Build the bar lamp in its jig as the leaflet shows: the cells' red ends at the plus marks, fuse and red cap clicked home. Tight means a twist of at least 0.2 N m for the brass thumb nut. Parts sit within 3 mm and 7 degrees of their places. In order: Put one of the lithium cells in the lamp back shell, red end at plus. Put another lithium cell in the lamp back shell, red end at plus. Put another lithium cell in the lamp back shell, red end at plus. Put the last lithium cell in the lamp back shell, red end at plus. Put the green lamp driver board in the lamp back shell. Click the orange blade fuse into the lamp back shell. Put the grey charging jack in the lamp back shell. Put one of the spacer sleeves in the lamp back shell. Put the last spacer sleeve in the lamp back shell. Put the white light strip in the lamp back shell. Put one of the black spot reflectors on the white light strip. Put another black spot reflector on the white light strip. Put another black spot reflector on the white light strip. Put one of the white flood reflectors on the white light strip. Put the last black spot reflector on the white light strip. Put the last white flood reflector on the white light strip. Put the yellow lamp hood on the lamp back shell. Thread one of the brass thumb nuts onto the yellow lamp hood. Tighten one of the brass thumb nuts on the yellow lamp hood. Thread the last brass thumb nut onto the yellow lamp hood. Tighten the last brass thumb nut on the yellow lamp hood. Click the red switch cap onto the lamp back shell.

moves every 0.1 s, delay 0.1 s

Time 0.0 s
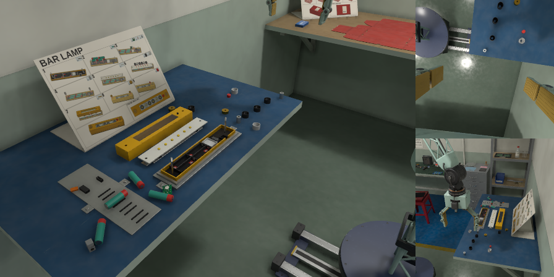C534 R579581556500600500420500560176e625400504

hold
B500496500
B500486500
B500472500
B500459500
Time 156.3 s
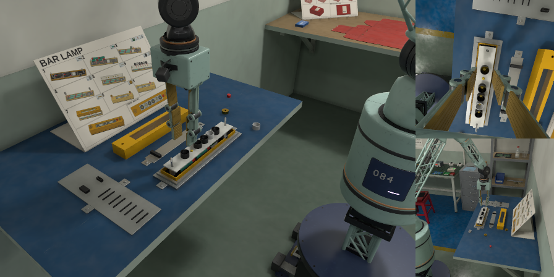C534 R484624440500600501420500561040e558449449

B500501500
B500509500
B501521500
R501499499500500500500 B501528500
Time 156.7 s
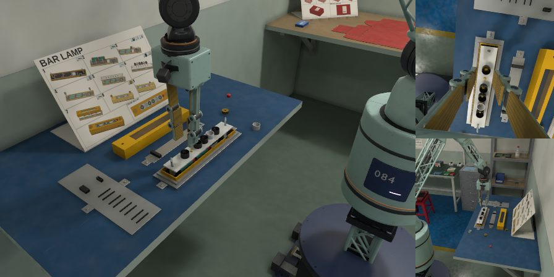C534 R484625440500600501420500561040e559449448

B500524500
hold
R499501500
hold
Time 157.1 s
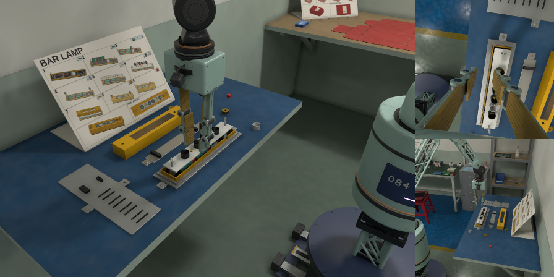C534 R492624433500600501420499561040e567449442

hold
hold
R502500502
R509502511
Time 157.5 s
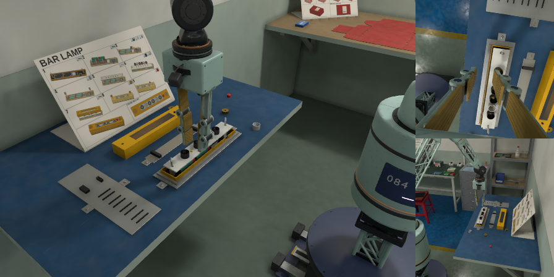C534 R491624434500600501420500561040e566449443

R519505522
R529507533
R535508540
R538509545
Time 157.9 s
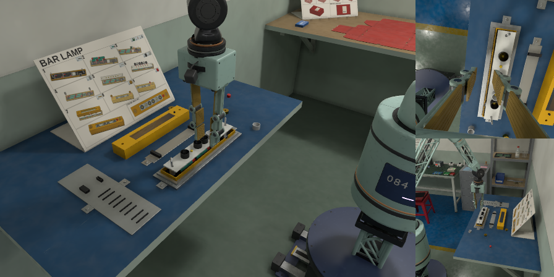C534 R501627445500600500420500560040e569447448

R540510545
R540509545
R539509545501499499500
R539509545
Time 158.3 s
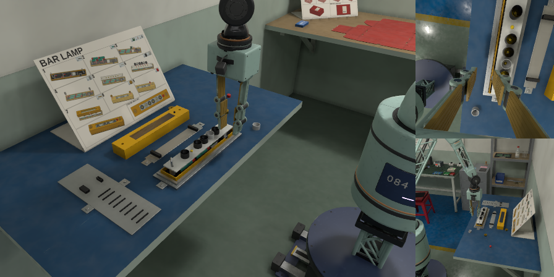C534 R519631465499600499420500560040e574443460

R539510545
R537509542
R533508537
R526506529
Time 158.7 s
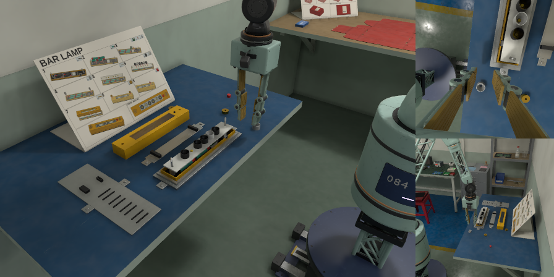C534 R535635484499600498420500560040e579441473

R518504521
R509502511
hold
hold
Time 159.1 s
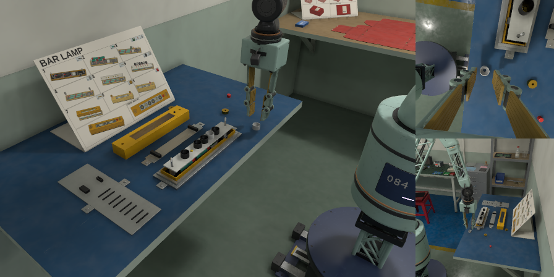C534 R542637492499600499420500560040e581441480

hold
R499508500
R499516500
R500518500
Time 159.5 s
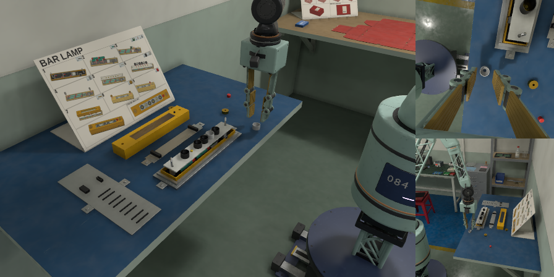C534 R542638492500600500420500560040e579442480

R500515500501500500500
R500513500
R500512499
R501506500
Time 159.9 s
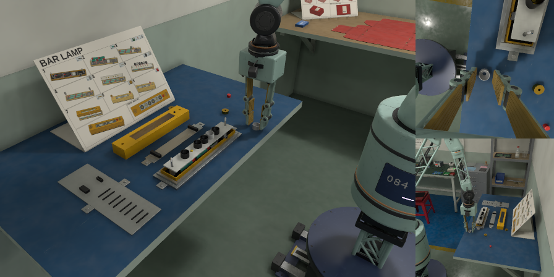C534 R542646492501600501420500560040e572447482

R500502500
hold
hold
R500500500500500500479
hold
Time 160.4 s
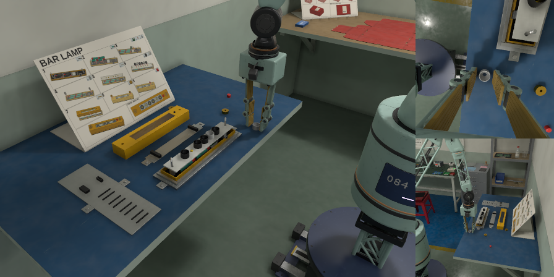C534 R542647491500600501420500560040e570448482

hold
hold
hold
hold
R500498500500500500492
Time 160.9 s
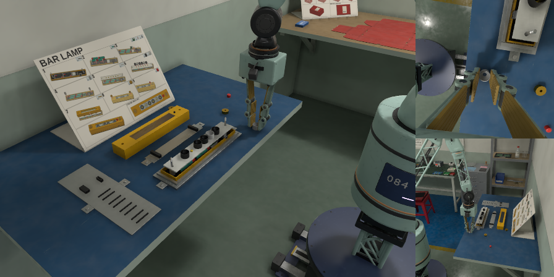C534 R542647491500600501420500560025e570448482

R499490499
R496480497
R487471489
R476467480
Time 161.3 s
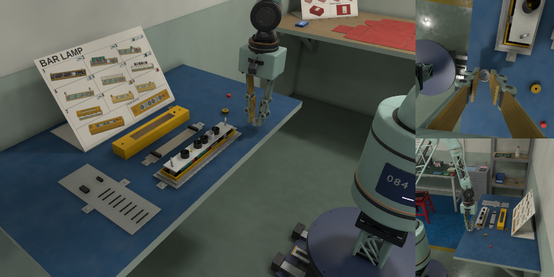C534 R540641490500600501420499560025e574445480

R466471471
R459479465499500500500
R455487462
R454491461
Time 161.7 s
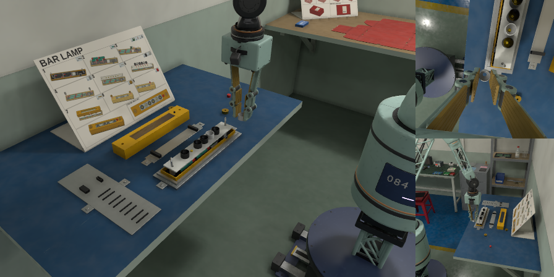C534 R525629477501600502420499560025e579440469

R454494461
R454496461
R454500460
R455502461
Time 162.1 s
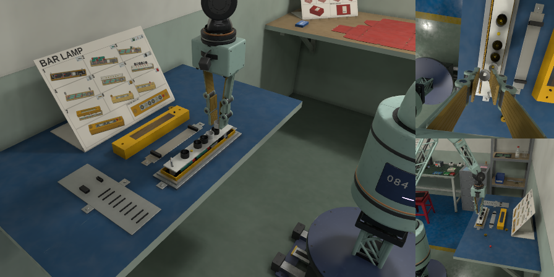C534 R505626461502600502420500560025e572444458

R461506466497501502500
R468510473
R479514483498500502500
R490515491
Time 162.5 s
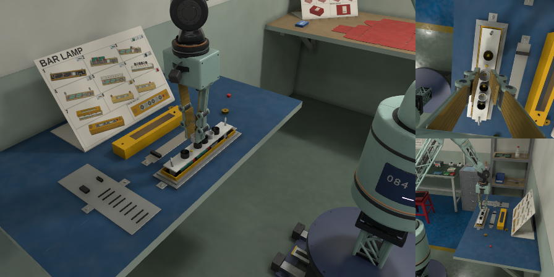C534 R489629447502600501421501561025e562451451

R497510497
hold
hold
hold
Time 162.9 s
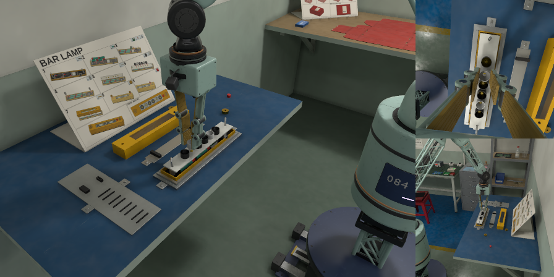C534 R488633446500600500420500561025e559454450

R500505500
R499509500
R499511500
R500510500
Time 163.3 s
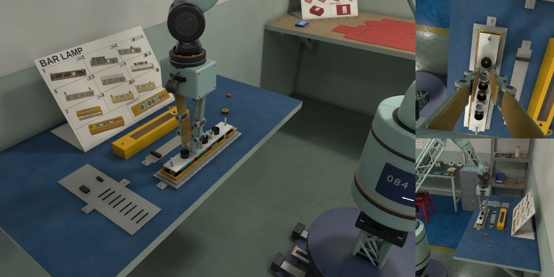C534 R488635446501600500420500561025e557455450

hold
hold
hold
hold
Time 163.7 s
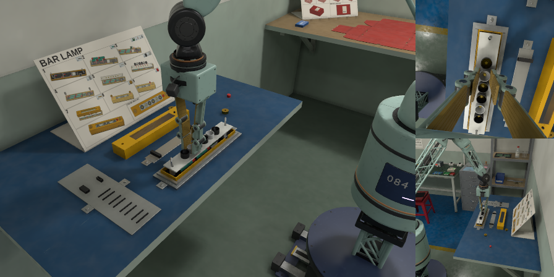C534 R488637446500600500420500561025e556456450

R500501500500500500540
R500501500500500500540
R500500500500500500540
R500500500500500500540
R500500500500500500531
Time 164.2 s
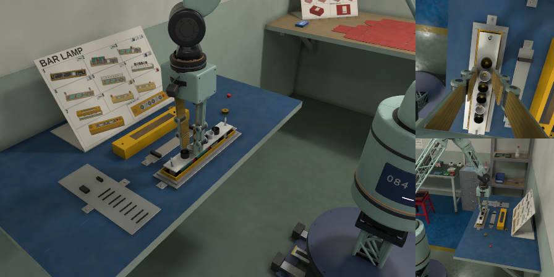C534 R488637446500600500420500561043e556456450

hold
hold
hold
R500498500
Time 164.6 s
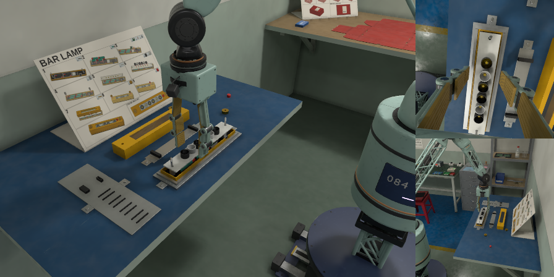C534 R488637446500600500420500561074e556456450

R500490500
R497482503
R485482517
R471488532
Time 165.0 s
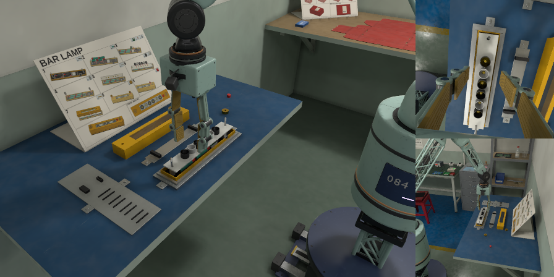C534 R488633447500600500420500561074e558454450

R463496540500501499500
R461500543
R461503544
R462504543
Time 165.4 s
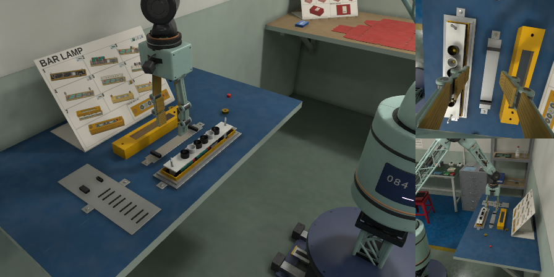C534 R471630465502600499421502561074e553459459

R466505538501501502500
R471507532
R481508522
R488509513
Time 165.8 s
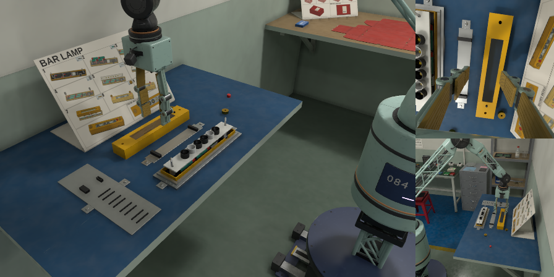C534 R457632480502600499421502562074e544468469

R495505506
R498502502
R500500500
hold
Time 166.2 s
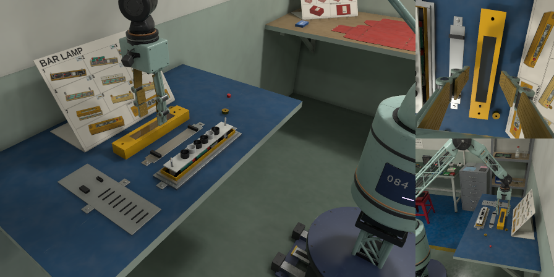C534 R455634482501600500421501562074e542470471

R500501500
R500507500
R500514500
R499517500
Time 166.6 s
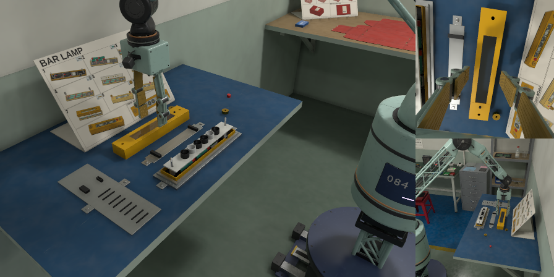C534 R455636482500600500421500562074e542471471

R499517500
R500515500
R500513500
R500507500
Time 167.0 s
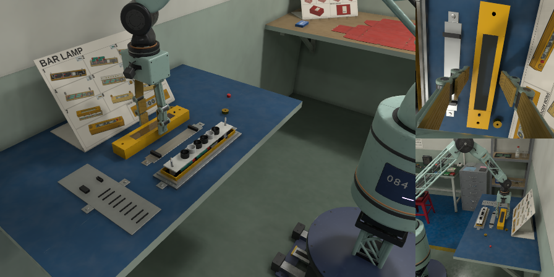C534 R455643482500600500421500562074e538475471

R500503500
hold
hold
R500500500500500500472
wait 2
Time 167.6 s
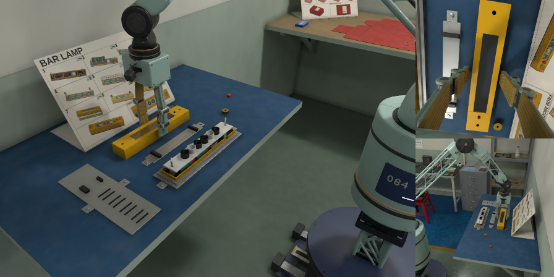C534 R455644482500600500421500562074e537476471

hold
hold
hold
R501499500
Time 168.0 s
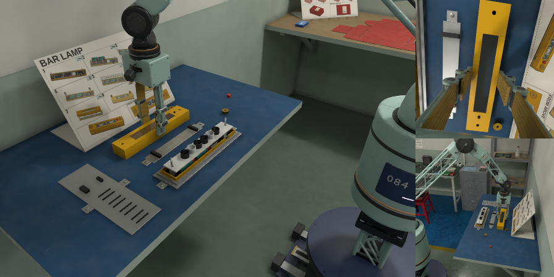C534 R455644482500600500421500562057e537476471

R504492498
R509482494
R522474485
R534471476
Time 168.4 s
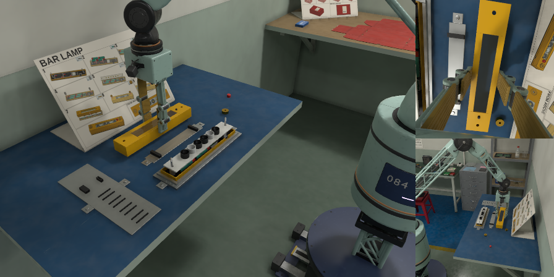C534 R457641481500600500421500562057e540472470

R542471471500499499500
R545473469
R546475469
R545478469
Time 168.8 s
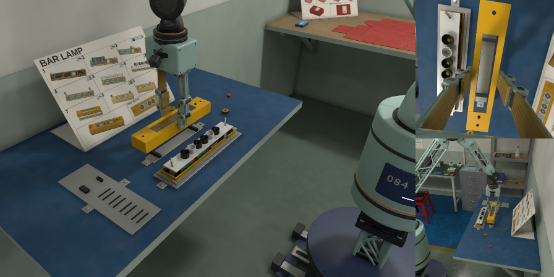C534 R477627468498600501421497561057e556456463

R541485471
R534494476499499497500
R522505485
R510511493
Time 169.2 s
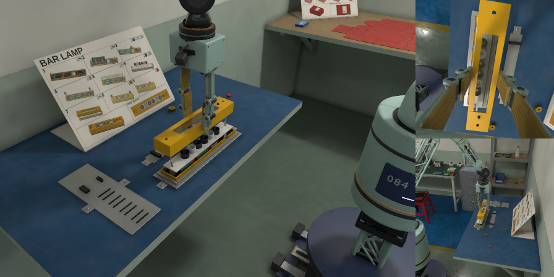C534 R493622456498600501421498561057e569446455

R503509498
hold
hold
R499500500
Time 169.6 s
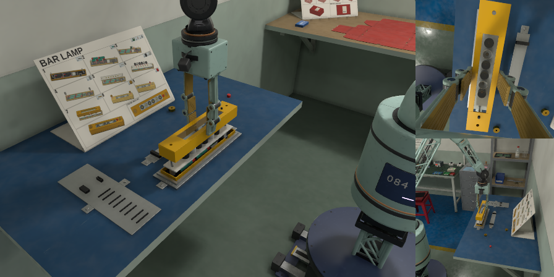C534 R495625455500600500420500561057e567447455

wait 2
R500501500
R499503500
R499505500
R499505500
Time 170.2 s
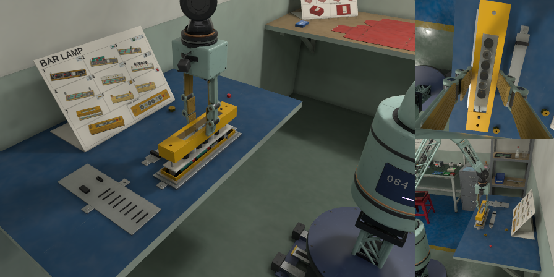C534 R495626455500600500420500561057e567448455

R500505500
R500505500
R500505500
R500505500
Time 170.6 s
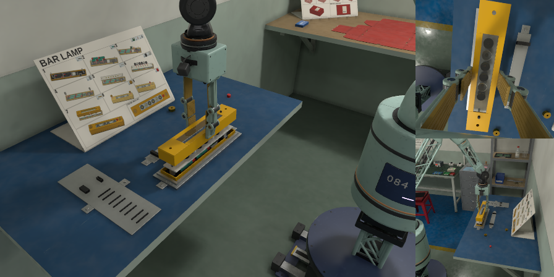C534 R495628455500600500420500561057e565449455

R500505500
R500505500
R500505500
R500505500
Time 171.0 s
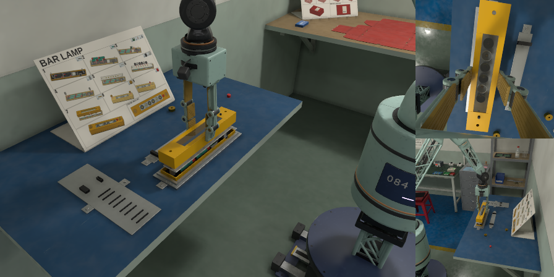C534 R494630455500600500420500561057e563450455

R501505500
R501505500
R500505500
R500506500
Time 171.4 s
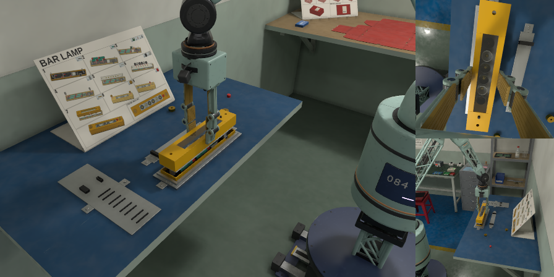C534 R495632455500600500420500561057e562451455

R500506500
R500505500
R500504500
R500504500
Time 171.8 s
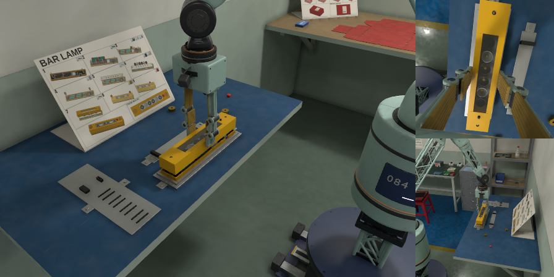C534 R495635455500600500420500561057e560453455

R500505500
R500505500
R500504500
hold
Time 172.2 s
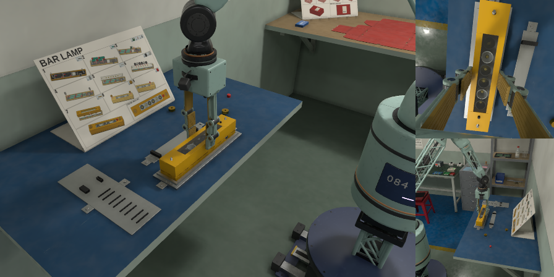C534 R495638455500600500420500561057e558454455

hold
R500500500500500500512
hold
hold
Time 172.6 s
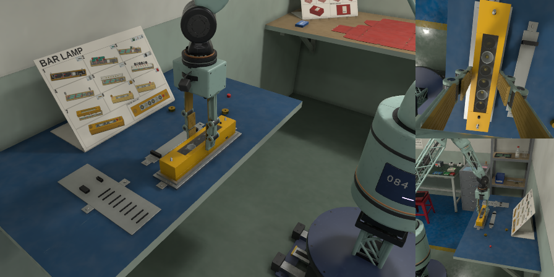C534 R495638455500600500421500561058e558454455

hold
R500499500
R500491500500498500500
R500481502500495500500
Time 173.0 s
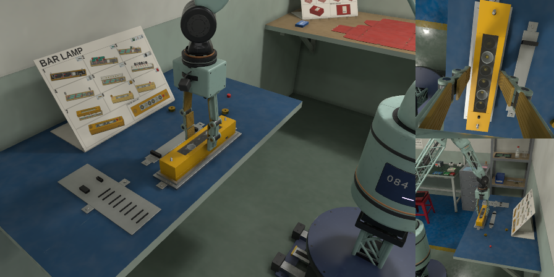C534 R495638455500600500420500560069e558454455

R503477510500484500500
R507479520500472499500
R512486533500468499500
R516491544500470500500
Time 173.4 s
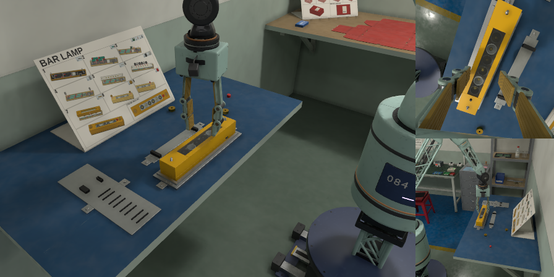C534 R497628461500600500406500533069e565449457

R518497552500473500500
R520500556501475499500
R520503558501478499500
R521505557501479499500
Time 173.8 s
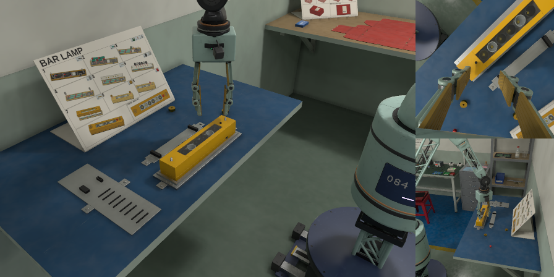C534 R505627484500600499400500493069e571446470

R520508556502477500500
R519510553502474500500
R516513545503473499500
R512515534503475499500
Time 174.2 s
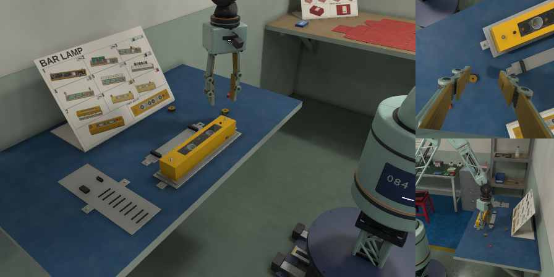C534 R514631508499600498410498456069e574446486

R507515521503483499500
R504513512502492499500
R501508503
hold
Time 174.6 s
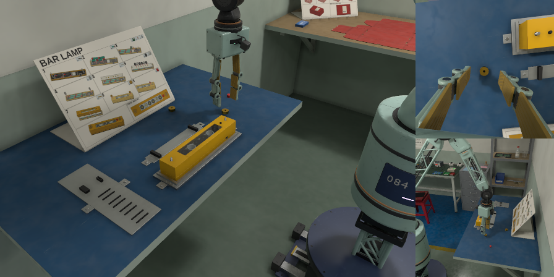C534 R516637517500600499422499438069e571450494

hold
hold
R500508500501500500471
R500515500
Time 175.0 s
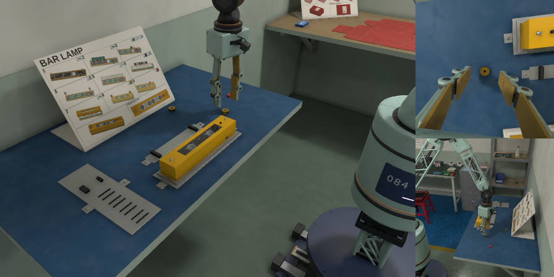C534 R516637517500600500422500438069e571450493

R500518500
R500515500500500501500
R500512500
R500510500
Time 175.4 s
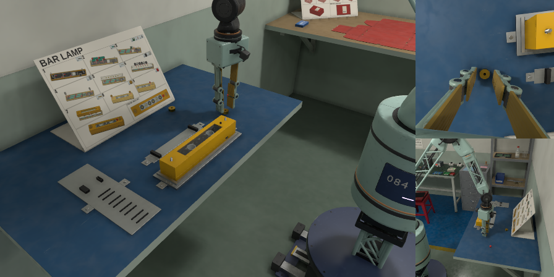C534 R516644516500600500422500438040e566454495

R500506500
hold
hold
R500500500501500500472
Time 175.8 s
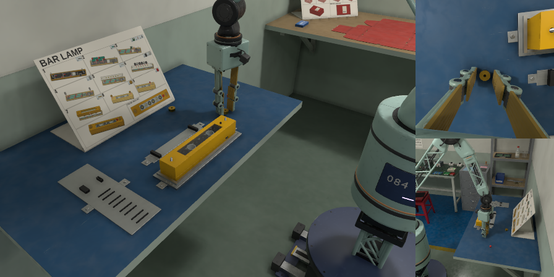C534 R516646517500600500422500438040e564456496

hold
R500500500500500500500
hold
hold
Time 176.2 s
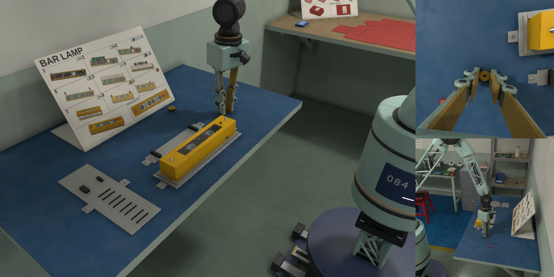C534 R517647517500600501422500438026e564456496

hold
R499498500
R499488500
R500477497500498500500
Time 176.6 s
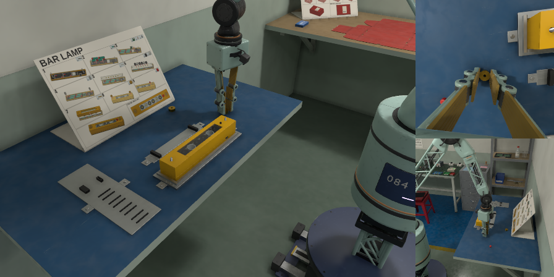C534 R516646517500600501421500438025e564456496

R500467482500494500500
R498464465500490500500
R498469451500490499500
R497479444499491499500
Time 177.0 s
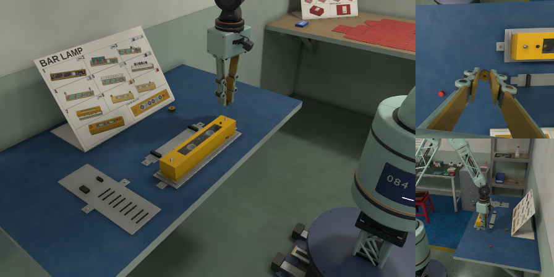C534 R516631506499600502428500430025e573447487

R498487445498492498500
R498492452497493499500
R498501467497494499500
R499507481497496499500
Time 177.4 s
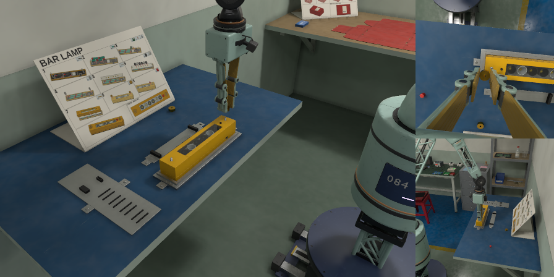C534 R515626484500600503437502422025e577442471

R500506492497498500500
hold
hold
hold
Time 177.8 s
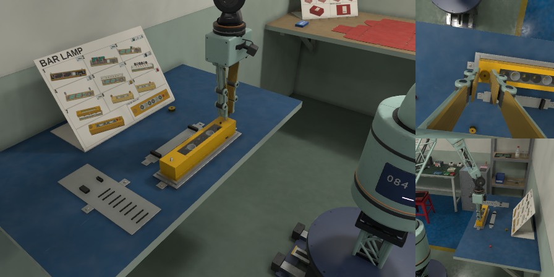C534 R515628481500600500439500421025e576443470

R500501500
R500503500
R500504500500500499500
R500505500
